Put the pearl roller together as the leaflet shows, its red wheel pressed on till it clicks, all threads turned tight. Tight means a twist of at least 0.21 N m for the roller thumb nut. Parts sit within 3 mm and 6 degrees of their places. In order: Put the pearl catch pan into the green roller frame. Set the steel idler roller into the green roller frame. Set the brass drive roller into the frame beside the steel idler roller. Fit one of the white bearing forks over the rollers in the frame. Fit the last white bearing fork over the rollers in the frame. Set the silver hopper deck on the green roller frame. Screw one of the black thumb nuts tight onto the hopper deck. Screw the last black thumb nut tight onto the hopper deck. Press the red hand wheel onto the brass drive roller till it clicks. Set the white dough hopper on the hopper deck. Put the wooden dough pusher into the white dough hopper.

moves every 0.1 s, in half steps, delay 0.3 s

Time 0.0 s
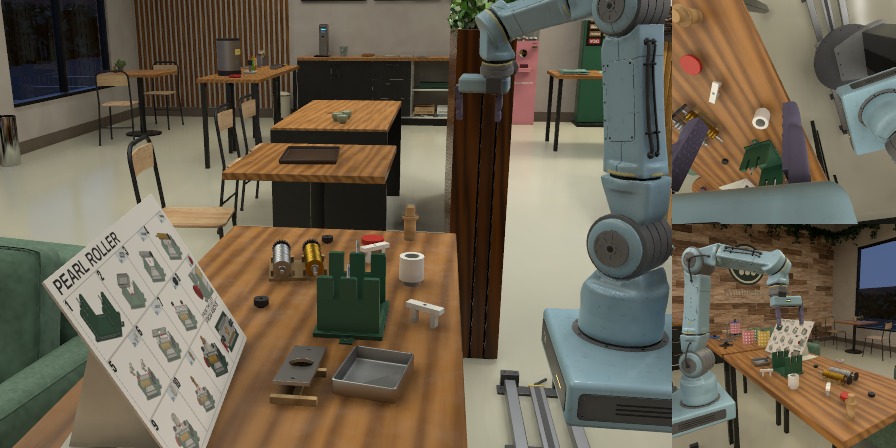C516 R587554653505599516594501466072e624496573

hold
R485500482506486504500
R459502454514466509500
R441500431521452515500
R435502426522448517500
R432502423522444517500
R431502422522444517500
R431500422522444517500
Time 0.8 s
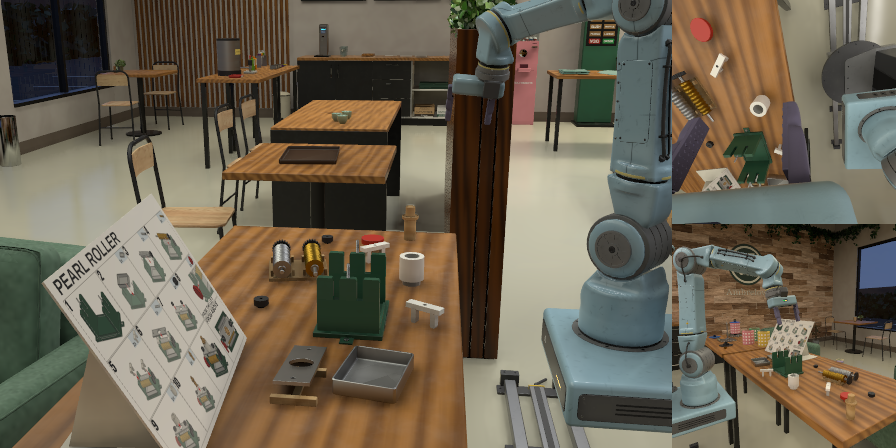C516 R577554643491596526599511493072e629495566

R431500422522444517500
R430500420522444519500
R432500419524444519500
R440500427521450515500
R448500437516456513500e524502523
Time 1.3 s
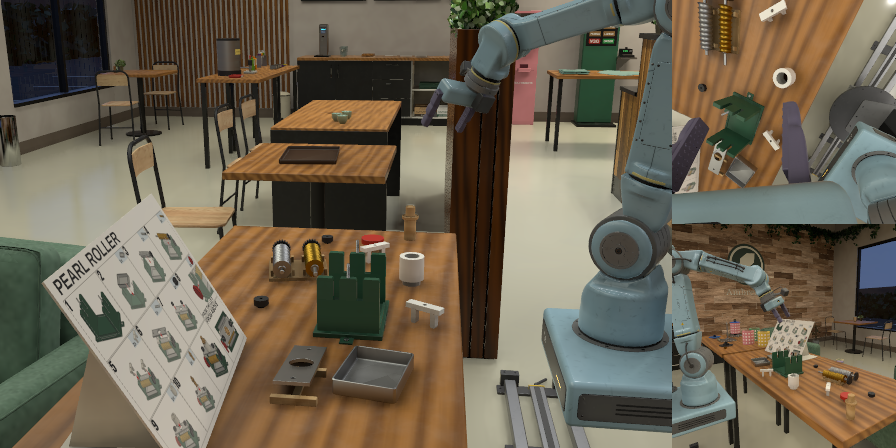C516 R558554621460585533586522547072e641496555

R453500445513462512500e521502537
R456500446513464512500e517500543
R455498444515464511500e511500545
R458498446515464511500e505500545
R461500449513464512500e498500546
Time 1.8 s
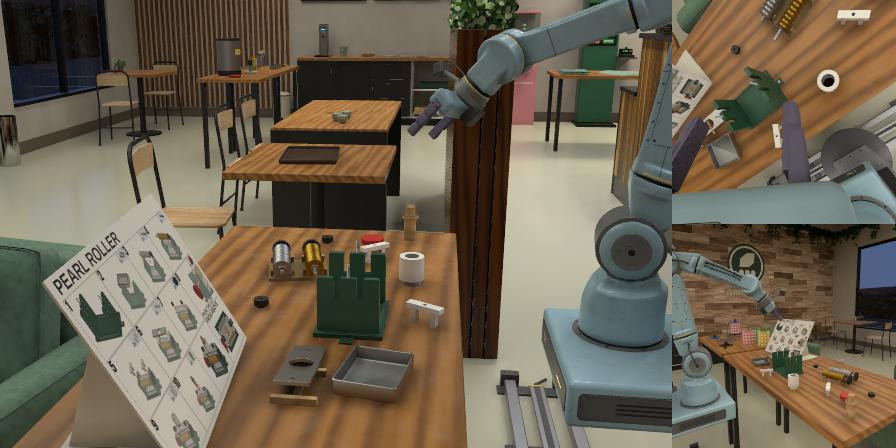C516 R543554603437573525555520581072e649497558

R461500449512466510500e492500546
R461500449512468510500e485502544
R463500450512468510500e482502543
R467500453512468510500e480502542
R468500457510470509500e476502539
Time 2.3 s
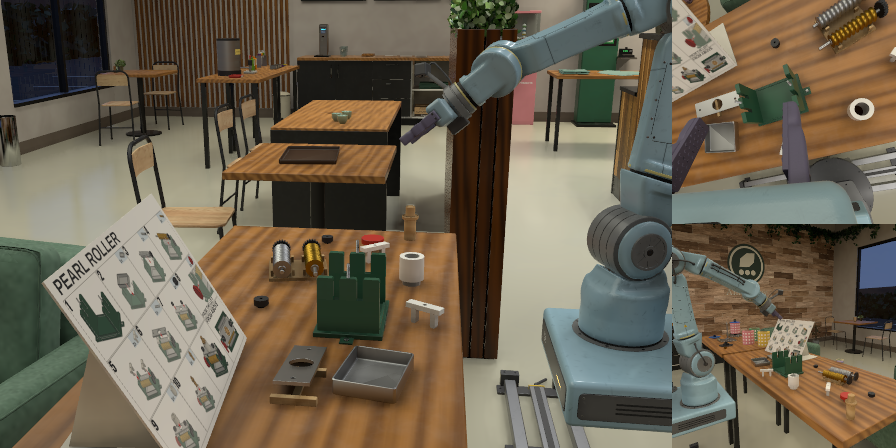C516 R533554590425564513527512595072e649497570

R468502455510472509500e472502539
R474500465509478507500
R488500481
R499500496
hold
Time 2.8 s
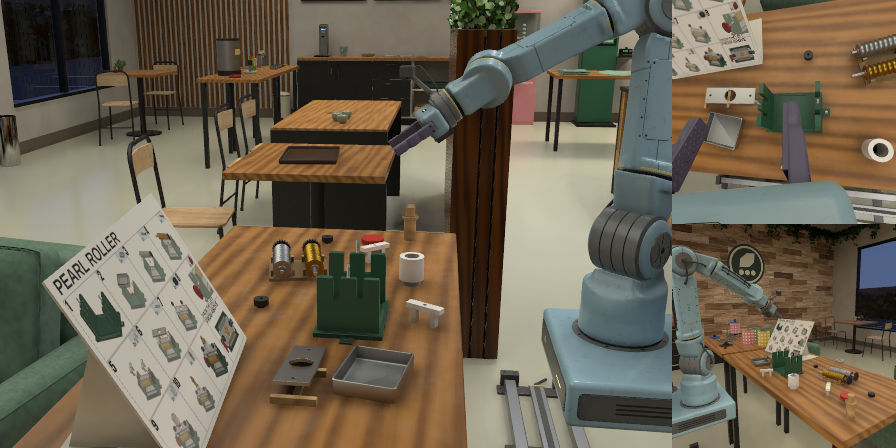C516 R523554577417556497497501600072e643497581

R500500500500498500500
hold
hold
hold
R501516487497514486460
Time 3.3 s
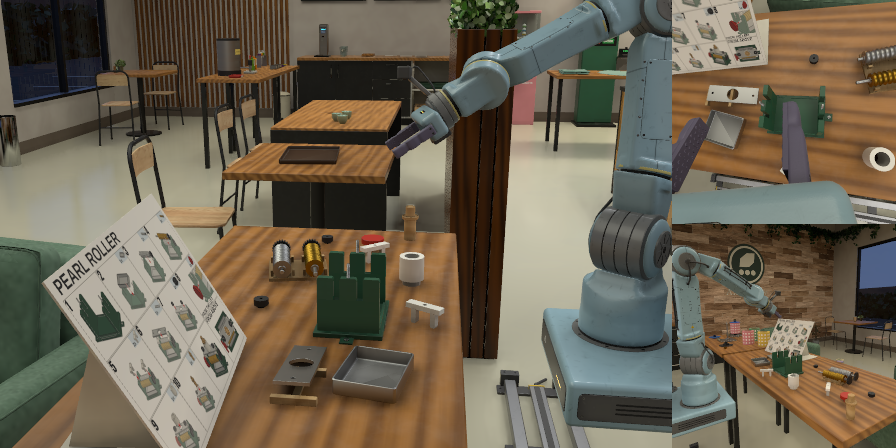C516 R522554575417555495493500600072e641497583

R503532475496528474460e472486434
R503544464497536465460e460488434
R506546466496540461469
R508550460493542460500
R509552456489544461500
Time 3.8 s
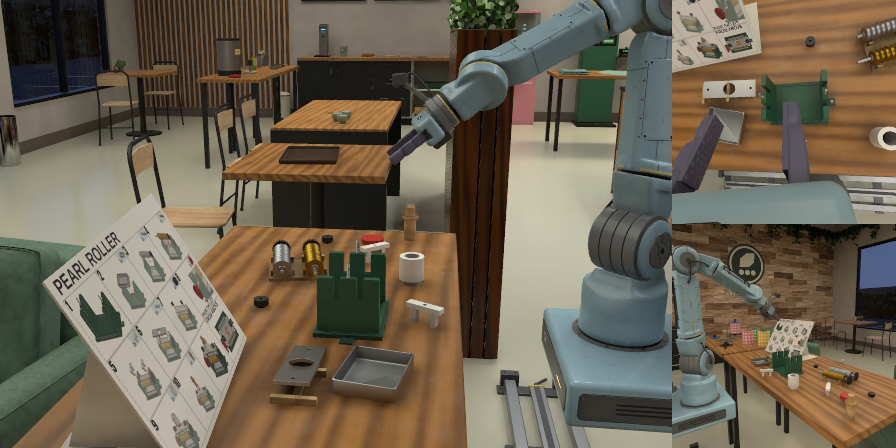C516 R522559571425566504507502600051e638496576

R509552456488546464500
R509550451485546467500
R508552448482548470500
R507554446481550473500
R508556443482550477500
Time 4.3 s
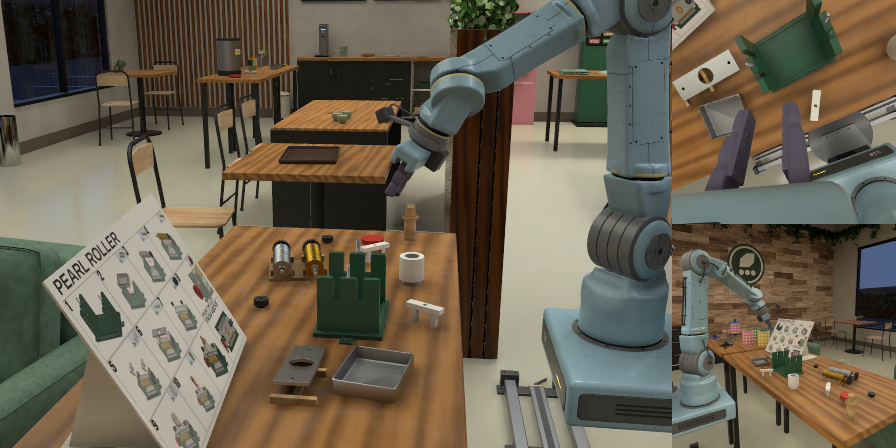C516 R524573560458589521547502588026e622495563

R509558441483554483500
R507560440485556489500
R504560438488556492500
R503562437493558494500
R503560437499560498500e461528438
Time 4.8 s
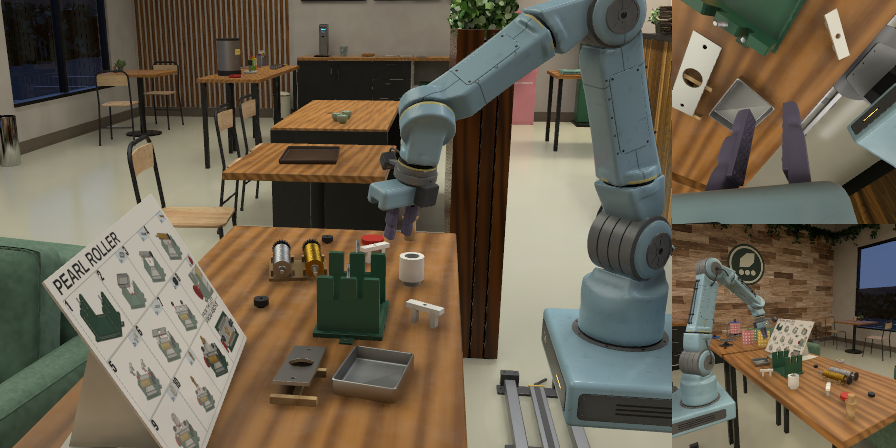C516 R527588544488598517583501555026e605499551

R504562438503560501500
R504562438507558502500
R503560441511558500500
R503556441513556499500
R504544454510546498500
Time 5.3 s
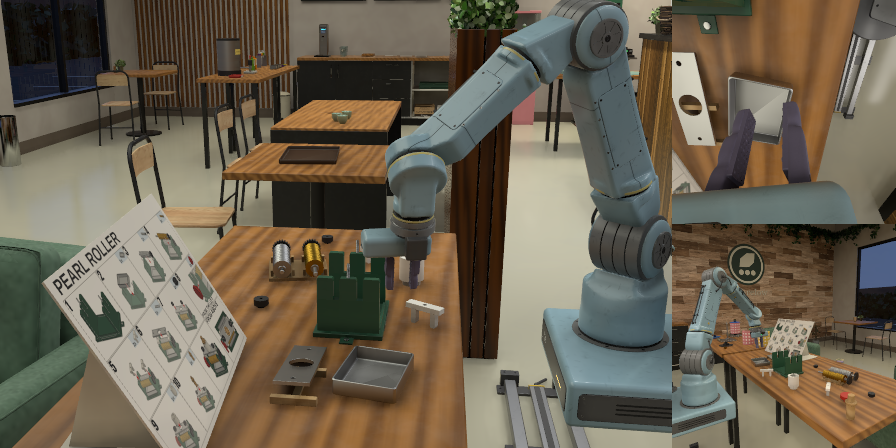C516 R528605527500598518600499503026e593506536

R502522478506522500500
R500506496502506499500
hold
hold
hold
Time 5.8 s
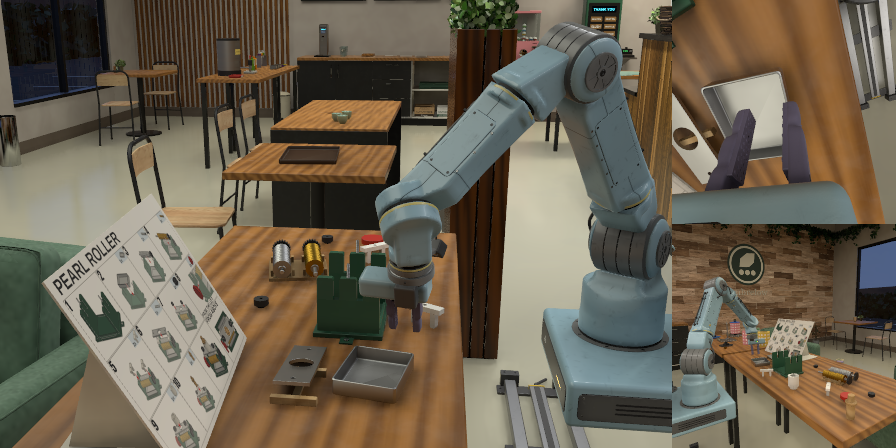C516 R528616515509597524594500466026e586516520

R499522487
R497544475500498500500
R497556475e482532464
R498552484500498500500
R496544491
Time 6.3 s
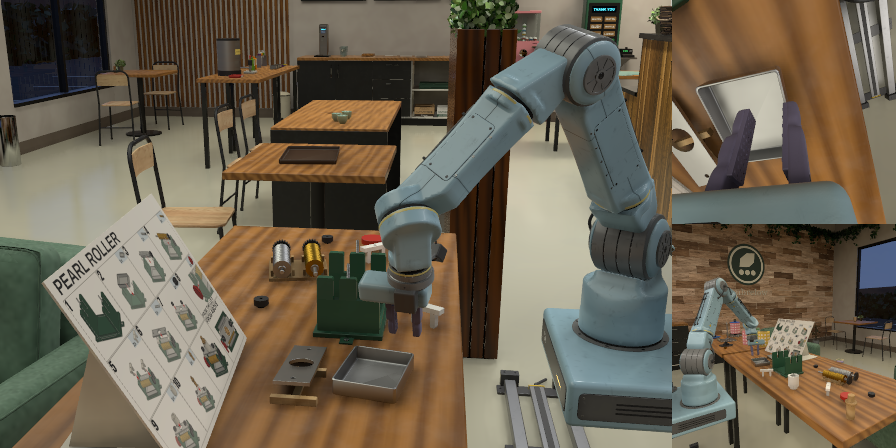C516 R528620514509597524594500466026e585517519

R497536497
R496526501
R496520501
R498512501
hold
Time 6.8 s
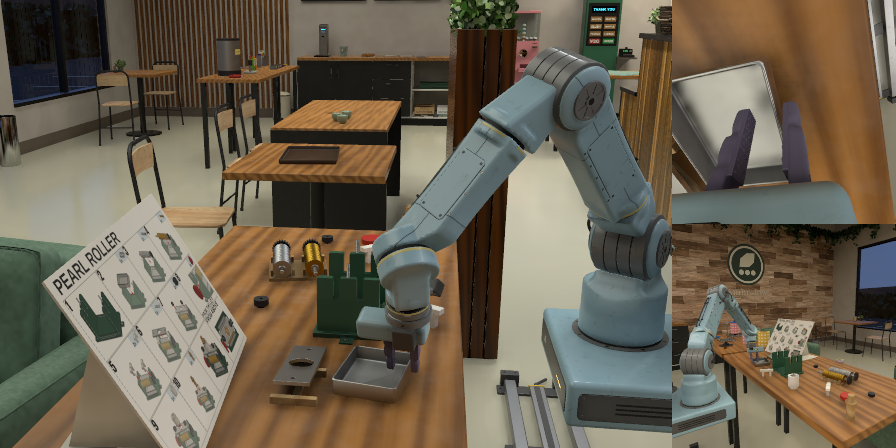C516 R527631510509596525595500468026e580524512

R500500500
hold
hold
R496500501498500501474
R494502502
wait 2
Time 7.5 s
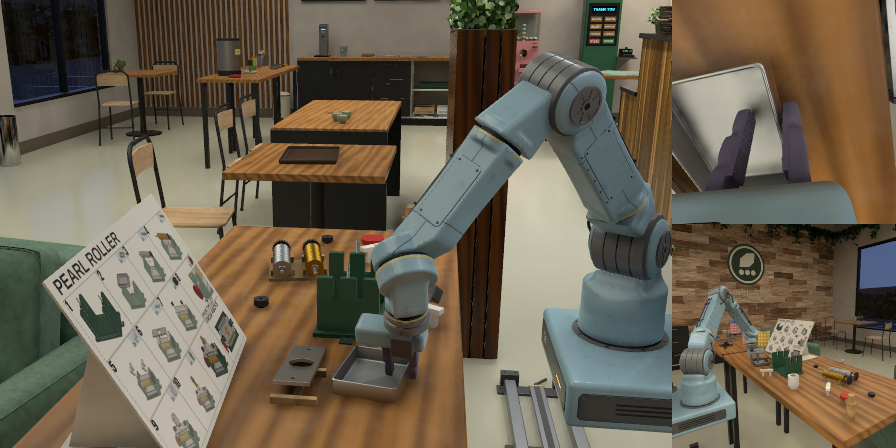C516 R527634511509597524595500468026e578526512

hold
R500500500501500502500
hold
hold
hold
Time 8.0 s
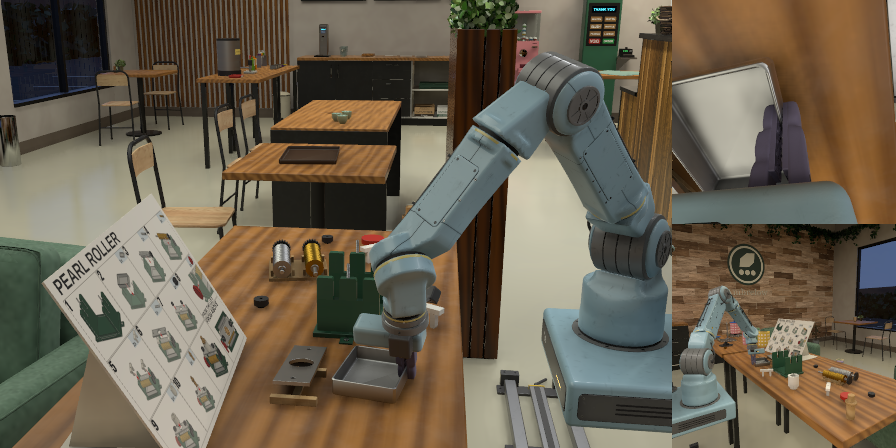C516 R526634511508597524595500468002e578526512

R499470503
R498436507500498500500
R498408522500496500500
R495398536500494500500
R493392543500494500500
R493394548502494499500e540456547
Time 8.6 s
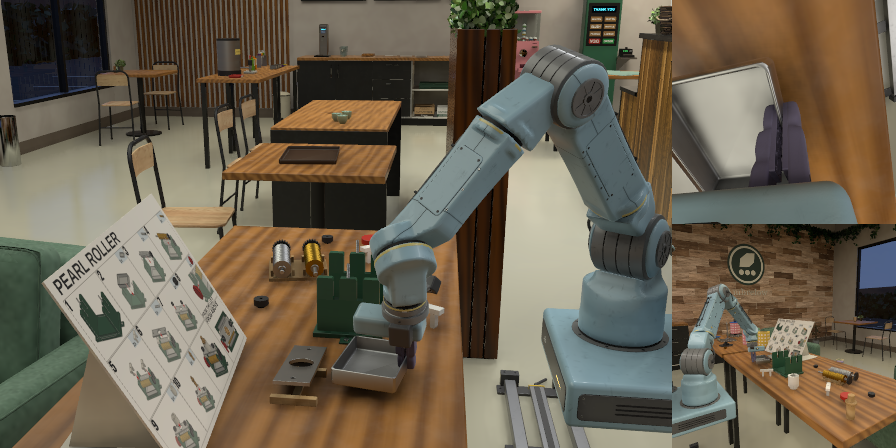C516 R526630511508597524595500468002e580522515

R492402557502494499500
R492414569500492500500
R490436590500492500500
R488460603500494500500
R487484610500494500500
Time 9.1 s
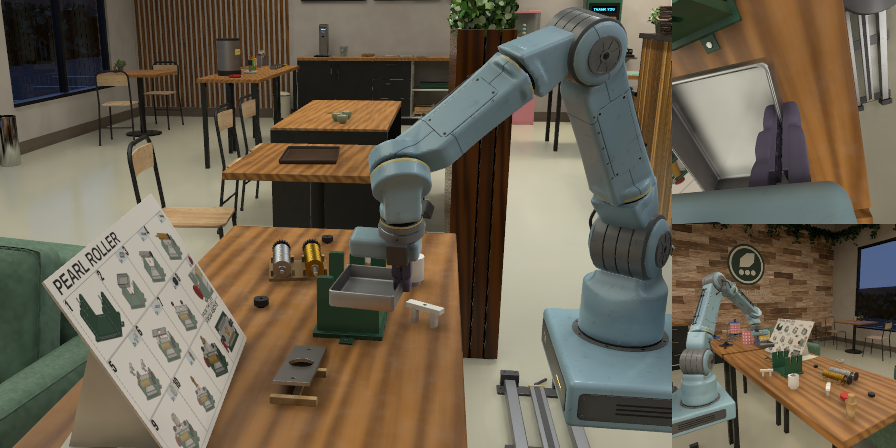C516 R524600524507597525596500473002e590510528

R487500612500492500500
R488514614502492499500
R489524609500494500500e480504525
R491528593500496500500
R491526572501496502500
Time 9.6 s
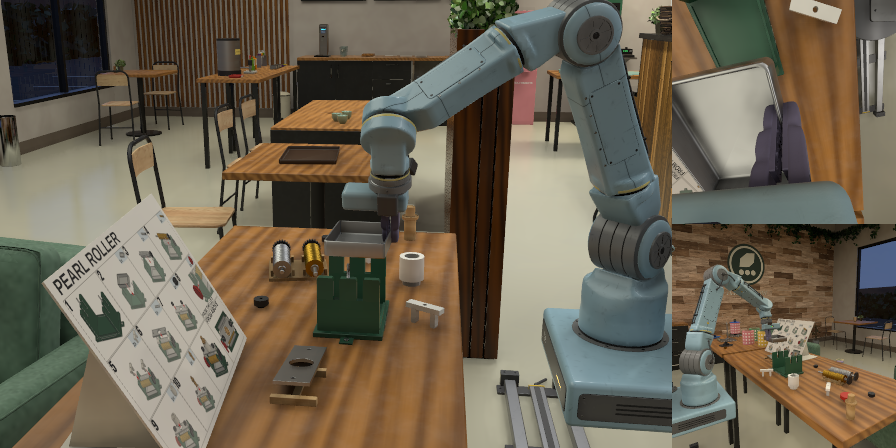C516 R521590551505597525598500480002e592504542

R494516541
R498506511
hold
hold
hold
